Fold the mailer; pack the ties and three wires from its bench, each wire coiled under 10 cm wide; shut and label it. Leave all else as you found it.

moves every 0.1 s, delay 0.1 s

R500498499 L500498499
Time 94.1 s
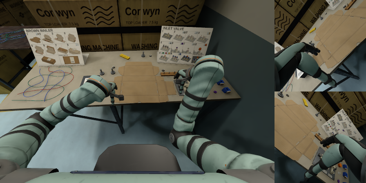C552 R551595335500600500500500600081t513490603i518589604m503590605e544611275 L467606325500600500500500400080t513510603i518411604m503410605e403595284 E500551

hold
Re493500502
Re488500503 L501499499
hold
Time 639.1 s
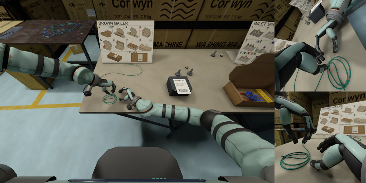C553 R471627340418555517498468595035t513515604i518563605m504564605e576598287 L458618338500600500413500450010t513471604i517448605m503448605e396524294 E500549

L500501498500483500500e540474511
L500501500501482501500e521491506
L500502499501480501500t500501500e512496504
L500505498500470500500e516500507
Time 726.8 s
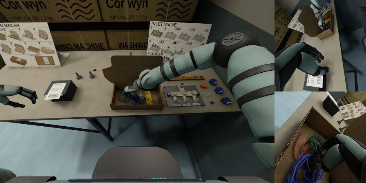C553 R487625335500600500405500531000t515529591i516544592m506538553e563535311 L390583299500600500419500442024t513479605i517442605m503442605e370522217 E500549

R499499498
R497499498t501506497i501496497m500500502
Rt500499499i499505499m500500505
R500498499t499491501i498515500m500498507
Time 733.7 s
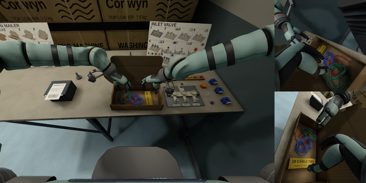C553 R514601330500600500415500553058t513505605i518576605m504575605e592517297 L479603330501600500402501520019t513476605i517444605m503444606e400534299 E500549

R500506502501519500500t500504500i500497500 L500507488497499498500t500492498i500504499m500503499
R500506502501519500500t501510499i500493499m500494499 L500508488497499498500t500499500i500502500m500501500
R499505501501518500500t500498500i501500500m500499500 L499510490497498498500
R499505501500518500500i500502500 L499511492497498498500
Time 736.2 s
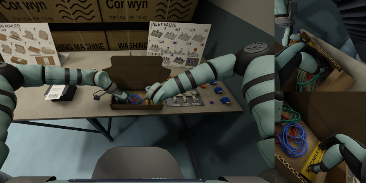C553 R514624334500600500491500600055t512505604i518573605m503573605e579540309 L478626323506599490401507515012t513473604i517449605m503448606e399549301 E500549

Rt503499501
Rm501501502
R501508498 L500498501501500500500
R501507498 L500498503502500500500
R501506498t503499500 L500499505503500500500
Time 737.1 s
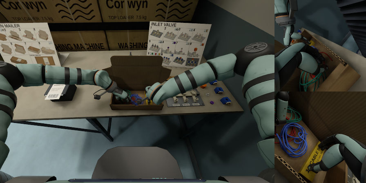C553 R514624333501600501491499600055t513506605i517573605m504572605e579540309 L479626325506600495401507515012t513473604i517449605m503448605e400549301 E500549

L500499505504500500500
L500499505503500500500
L501499505503500500500
L501499504
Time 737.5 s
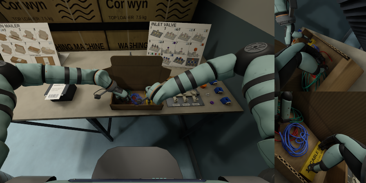C553 R514624333501600501491499600055t513506605i517573605m504573605e579540309 L478626328506600500401506516012t513473604i517449605m503448606e400548301 E500549

Rm499503501 Lt499500500
hold
L500499500m500500499
hold
Rt503498500 L500499498
L500499495498500500500
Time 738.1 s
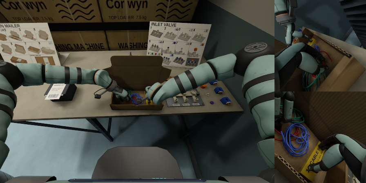C553 R514624333501600501491499600054t512506604i517573605m503573605e579540309 L479626328506600501401506516012t513473604i517449605m503448605e400548301 E500549

Rm500504501 L501499493496500500500
L501499492495500500500
Rt504498500 L501492493496500501500m500500501
L500481497
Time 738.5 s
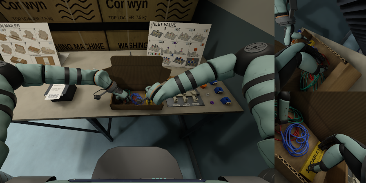C553 R514624333501600501491499600055t512506604i517573605m504573605e579540309 L479626325506600496401506516012t512473604i517449605m503448605e400548300 E500549

L500473501
Rm499504501 L501471503501501501500
L501471506502502502500
Rt504498501 L501472510502502502500
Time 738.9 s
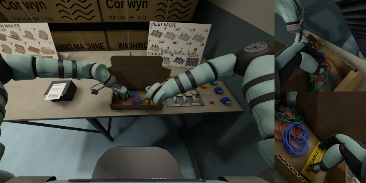C553 R514624333501600501491499600055t513506604i517573605m504573605e579540309 L479614326504600497401505516012t512473604i517449605m503448606e399541300 E500549

Rm499504501 L502473512502503502500
L502473512502503502500
L501479509502502502500
L500490504
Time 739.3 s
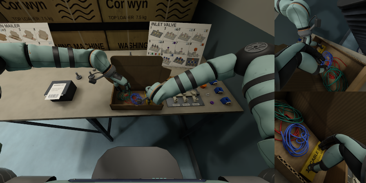C553 R514624333501600500491500600055t513506605i517573605m503573605e579540308 L479603331501600500402501520012t512473604i517449605m503448606e400534300 E500549

Rm500504501
hold
Rm500504501
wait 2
L501500499
Rt503497500
hold
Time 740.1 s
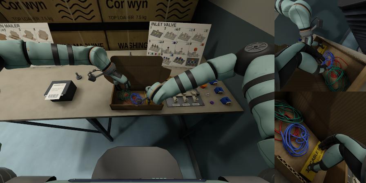C553 R514624333501600500491500600055t513506605i517573605m503573605e579540309 L479602332500600500402500521012t512473604i517449605m503448606e401533300 E500549

L500499500
Rt503497499
L501500500501499500500
L508503503505494499500
L515506507509490498500
L519507508512488498500
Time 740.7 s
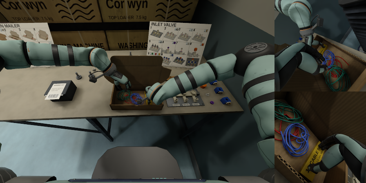C553 R514624333501600501491499600056t513505604i517573605m503573605e579540309 L480603332501600503401500517012t512473604i517449605m503448606e401533300 E500549

Ri501500500 L519507507512487498500
Rt502499501m500503501 L516506506510489498500
L518506501507493497500e531473507
L521509495504495497500e567448505
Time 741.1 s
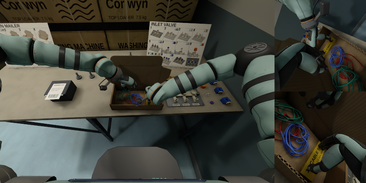C553 R514624333501600501491499600056t513505604i518573605m503574605e579540309 L488606336501598519400502499012t512473604i517449605m503448606e407527303 E500549

L510505502506493498500e591435497
L504503512510489499500e580458492
L505511516512488499500e552494499
L503526517509491499500e523521510
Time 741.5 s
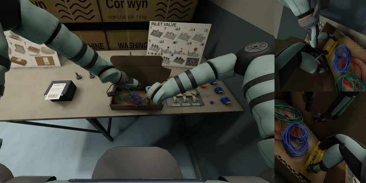C553 R514624333500600500491500600056t514505604i518573605m504574605e578540309 L493609338502596529401506488012t512473604i517449605m503448606e438506303 E500549

L500533516505495500500e503534515
Rt500498500 L499525510e494529512
L500514503
Rm500503502 L500509500
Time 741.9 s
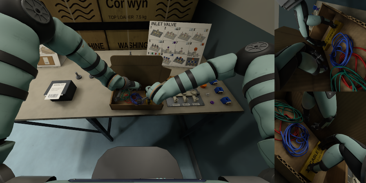C553 R514624333501600500491500600056t514505604i518573605m503573605e579540308 L494620344500593537402508480012t512473604i517449605m503448606e443516307 E500549

Rt501500501i499500500 L500508499
Rt500500501
L500501500
Rt500498500m500502501
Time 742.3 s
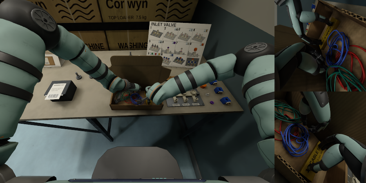C553 R514624333500600501491499600055t513505605i518573605m503574606e579540309 L494624345500593538402508480012t512473604i517449605m503448606e442520308 E500549

Rt500502500i500497500m500499500
Rt500508499i500493500m500497499 Le496503501
Rt500515499i500490500m500495499 L498499499
Rt500514499i500493500 L495499498
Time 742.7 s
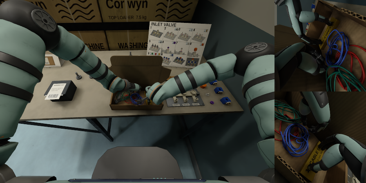C553 R514624333500600500491500600054t513505605i517570605m503573605e579540309 L494624345500593538402508480012t512473604i517449605m503448606e442520308 E500549

Rt500511499i500497500m500497500 L495498498e487503501
Rt500506500i501500500m500501500 L495499498e486504501
Rt500503500i500501500m500502500 L494500498
Rt500501500i500502500m500503500 L495500499
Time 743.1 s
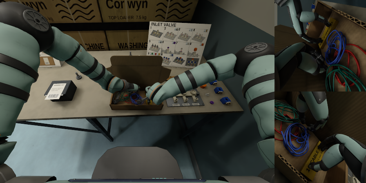C553 R514624333500600500491500600047t513509604i517568605m503569605e579540309 L492624344500593538402508480012t512473604i517449605m503448606e437521309 E500549

Rt500499500i500503500
Lt501500500
Rt500499500
Rt500498501i500504501
hold
L499499500e495504501
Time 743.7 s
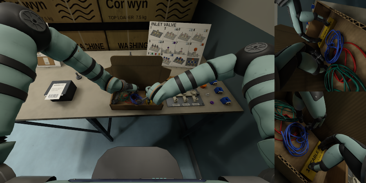C553 R514624333500600500491500600048t513509604i517568605m503572605e579540309 L491624344500593538402508480012t513473604i517449605m503448606e436521309 E500549

Rt500498500m500501501 Le492505501
L498499500
L498500500
L499499500t499501500
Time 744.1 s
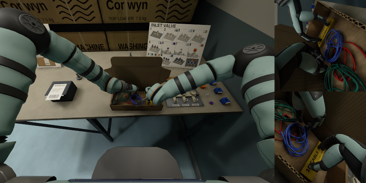C553 R514625334500600501491499600049t513509604i517568606m503573605e579541309 L490625344500593538402508480011t513472604i517449605m503448606e434523309 E500549

L501498500
Ri501505500 L504497502
L506491501
L502476493499501500500
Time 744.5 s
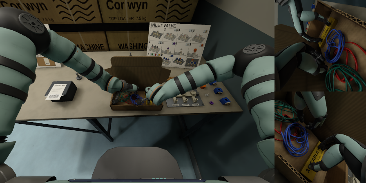C553 R514625334500600501491499600049t513509604i517568606m503572605e579541309 L491624345500593538402508480012t513473604i517449605m503448606e434522309 E500549

Rt500498500 L496467487497503500500
Rm500501500 L491471487493507501500
Ri500503500 L487480489489511502500
L485484491487512502500
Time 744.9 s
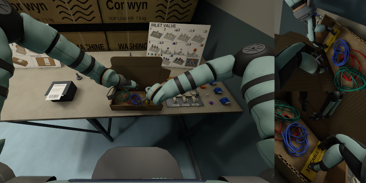C553 R514625334500600501491499600050t513509604i518570606m503573605e578541309 L489613340502595531401506487012t512473604i517449605m503448606e428514306 E500549

L483485492487512503500
L482485492488512503500e461522492
L483485491488512502500e469522493
L484485491487512502500
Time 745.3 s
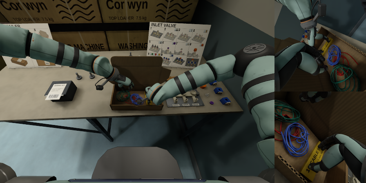C553 R514624333500600501491499600050t513508604i518570605m503572605e579541309 L482606335502599513400501505012t512473604i517449605m503448606e410520302 E500549

L486486492488511502500
L493492495
L498498498498502501500
L500499500
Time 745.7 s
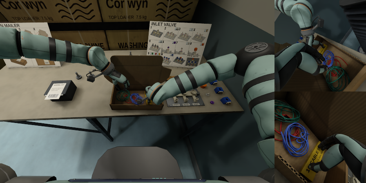C553 R514624333500600501491499600050t513508604i518570605m503572605e579540309 L478601331501600501401500517012t512473604i517449605m503448606e404523300 E500549

L501499500499500500500
hold
L498498500500499498500t500504500i500496500m500496500
L492494498499494493500t500509500i500490500m500490500
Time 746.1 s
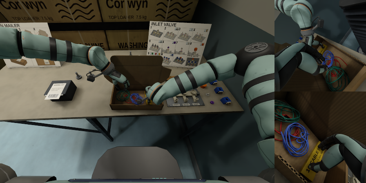C553 R514624333500600501491499600050t513508604i518570605m503572605e579540309 L478601331501600500401501517012t512473604i517449605m503448606e404523300 E500549

L487491496498490488500t500514500i500485500m500487500
L484491496498489486500t500515500i500484500m500486500
L484491496499489485500m500490500
L484490496498489485500
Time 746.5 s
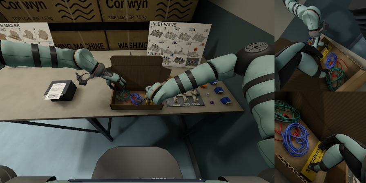C553 R514624333500600501491499600050t513508604i518570605m503572605e579540309 L472598330518598499402518503042t512488604i518433605m503434606e393527293 E500549

L485490496498489485500
L485491496498489486500
L485491495498489486500
L486491495498489485500
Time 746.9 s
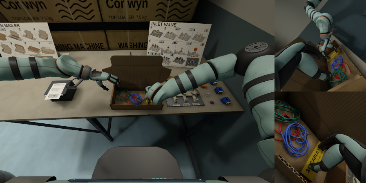C553 R514624333500600501491499600050t513508604i518570605m503572605e579540309 L466593328539592502409539486049t512491604i518429605m503430606e380533282 E500549

L486491497498489485500
L486491499498489485500
L486490500498489485500
L487490502498488485500
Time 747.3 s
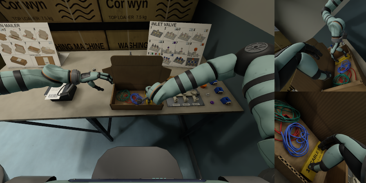C553 R514624333500600501491499600050t513508604i518570605m503572605e579540309 L460589327558581508424557470049t512492604i518429605m503430606e372540271 E500549

L489490504499488485500
L490490506499489485500
L490490507498489485500
L491489508498489484500
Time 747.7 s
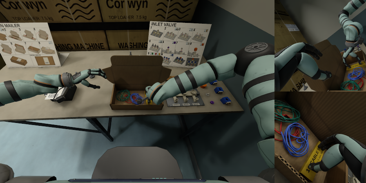C553 R514624333500600501491499600050t513508604i518570605m503572605e579540309 L455584330572568517444571457049t512492604i518429605m503430606e368547262 E500549

L492490509499489484500
L493490510499488485500
L493490509498488485500
L493490509498488485500
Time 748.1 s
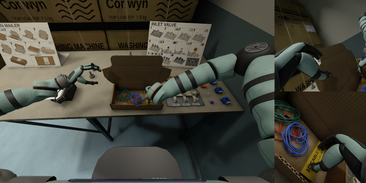C553 R514624333500600501491499600050t513508604i518570605m503572605e579540309 L451580334581551529469579447049t512492604i518429605m503430606e366555256 E500549

L493490510499488485500
L494491511499488485500
L498492514499489486500
L505493522499491489500
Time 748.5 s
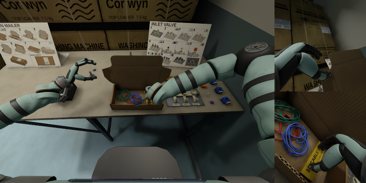C553 R514624333500600501491499600050t513508604i518570605m503572605e579540309 L448575339584534542497581442049t512492604i518429605m503430606e368569250 E500549

L515494527499494492500
L531499525500497496500
L544503520
L551505511
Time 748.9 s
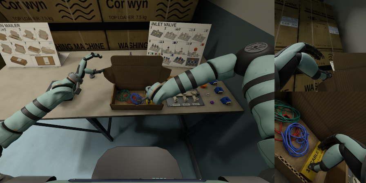C553 R514624333500600501491499600050t512508604i518570605m503572605e579540309 L457574350584526548509581442049t512492604i518429605m503430606e378587256 E500549

L547504502
L528502499
hold
hold
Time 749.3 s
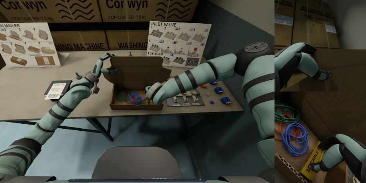C553 R514624333500600501491499600050t513508604i518570605m503572605e579540309 L471576351584526548509581442049t512492604i517429605m503430606e394603261 E500549

L503499500506502503500t500498500i500501500m500502500
L505499500512503507500m500501500
L504500500513504508500t501491500i500505500m500503499
L504500500513505508500t501481497i500512499m500506498
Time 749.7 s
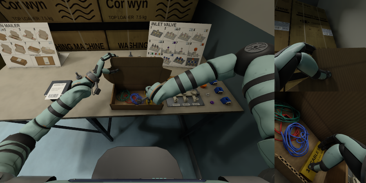C553 R514624333500600501491499600050t513508604i518570605m503573605e579540309 L472576351583525549502587451047t512490604i517430605m503431606e391598264 E500549

L504499500514505508500t502472494i500518498m500509498
L505499500514504508500t500482496i500511499m500505499
L506500499513504508500t498489498i500508499m500505500
L506500499512504508500t497499500i501503500m500501501
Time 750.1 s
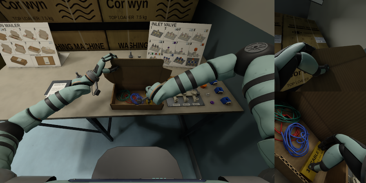C553 R514624334501600501491499600050t512509604i517570605m503573605e580540309 L473576351584525548489595470023t517475603i517439604m503439604e386587271 E500549

L506500499512503508500t496502501i501501501m500500501
L507501498513503508500t495504501i501499501m500498501
L507501498513503508500t495505501i501499500
L507501499512503507500t496505501i501500500
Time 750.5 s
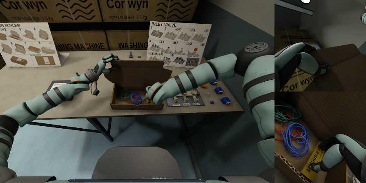C553 R514624334501600501491499600051t512509604i517571605m503573605e580540309 L474576350584525548478597488025t517475603i516437605m503439605e384581274 E500549

L506501499512503507500t499502500i500501500m500501500
L505502499512503507500t501500500m500501500
L506502499512503507500t500501500i500501500m500499500
L506502498512503507500t498503501i501501500m500498500
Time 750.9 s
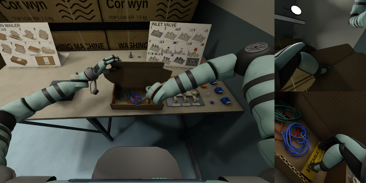C553 R514624334500600501491499600051t512509604i517571605m503573605e580540309 L475576349584525548468595506026t520475603i515434605m503439605e384577277 E500549

L505502499512503507500t497504501i501500500m500497500
L506503499513503508500t496505501i501501500
L506503499514504509500t495506501i502502500m500499500
L505503498516504509500t494506501i502504500
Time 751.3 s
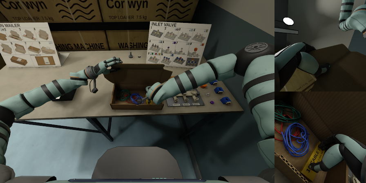C553 R514624334500600501491499600051t512509604i517571605m503573605e580540309 L475576348584526548459588524028t521475602i515431605m503436605e384574279 E500549

L504504498517504510500t493507502
L504504499517505510500t490509502i503501500
L504504499517505510500t492504502i503503501m500501500
L504505499517504510500t494500500i502505500m500503499
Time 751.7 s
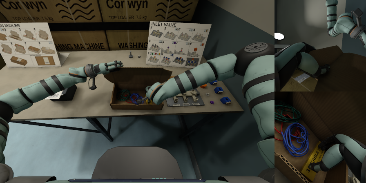C553 R514624334500600501491499600051t512509604i517571605m503573605e579540309 L476577346584525548451574547029t518476603i516433605m503436605e384570282 E500549

L503505499517504510500t496500500
L503504499517505510500t497497500i501506500m500503500
L502504500515504509500t498492498i501510499m500504500
L502503501513503508500t498490497i501512498m500505499
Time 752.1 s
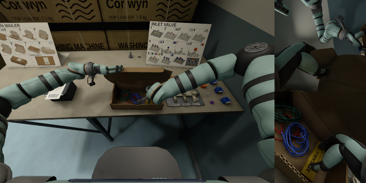C553 R514624333500600501491499600051t512509604i517571605m503573605e579540309 L476579345584525548447553566024t516473603i516434605m503439604e384567284 E500549

L502503501512503508500t498493498
L502503500512504508500t497498500i502510499m500502500
L501503500512504508500t496503501i503508500m500499501
L501502500512503508500t496505502i503506500
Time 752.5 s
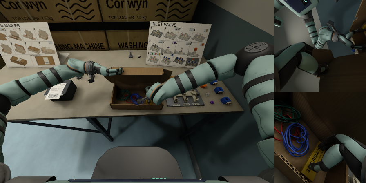C553 R514624333500600501491499600051t512509604i517571605m503573605e579540309 L476581345584525548446536576019t518470602i515434605m503443604e385564286 E500549

Lt495506502i503505500m500498501
L501499500503501504500t495506501
Li503504500
Lt494506501m500499500
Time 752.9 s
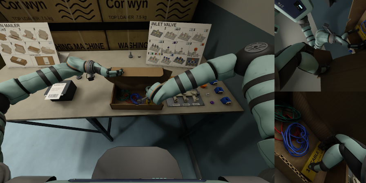C553 R514624333500600501491499600051t512509604i517571605m503573605e579540309 L476581345584524548446527580023t520474603i514434605m503442605e385563286 E500549

Li503503500
R501504498t500503500i500495500m500494500 Lt493506501i503502500m500499500
R500495495t501512499i500489499m500491499
R498484490t502523497i500482498m500488499 Lt493506501
R497472482t502528494i500480496m500488498 Lt494502501
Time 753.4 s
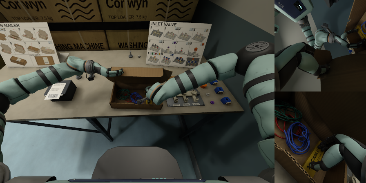C553 R514622331500600500491500600038t513515604i517564605m504567605e579540308 L476581345584525548446527580025t519475603i515434605m503441605e385563285 E500549

R497465473t499493501i500506501m500502501e498473497 Lt495500501i503503500
R495462468497501500500i500512502e493466496 Lt495499500i503504500m500501500
R494469474495501500500e493471497 Lt495501500
R496485487e496488499 Le500497503
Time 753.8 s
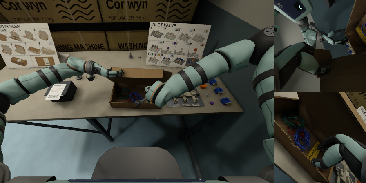C553 R511609321500600498492502600035t513517604i518564605m504565605e578529307 L476582345584525548446527580024t519474604i515433605m503441605e385563286 E500549

Rt500497500 Lt494502501i502504500
Lt495502501m500499500
Li502503500
Lt495503500
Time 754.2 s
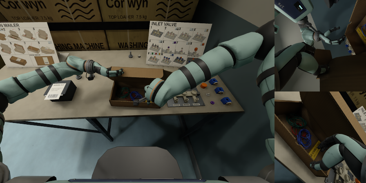C553 R511606319500600496492504600042t512512604i518566606m504567605e577525306 L476581344584525548447527580025t518475604i515433606m503441605e385561285 E500549

R501498498 L501498498500500500500
R501495495 L501498498500500501500
R501490492499500500500 L502498498502499502500
R497477486495501500500 L501499498502499502500t495500501i502503500
